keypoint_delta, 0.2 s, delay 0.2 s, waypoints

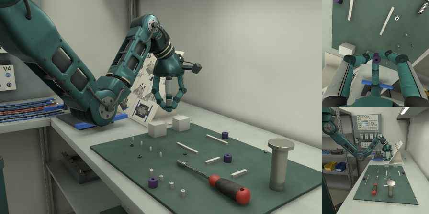R 25 240 920, 2 100 2, -88 3 -48, 14, tips 0 -14 152, 16 9 152, -13 7 152. Base. Camera 361, 0 26 97, 100 0 0

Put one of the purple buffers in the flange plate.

R406461521496497511520499525t500509496i487492493m512494494 B500500500
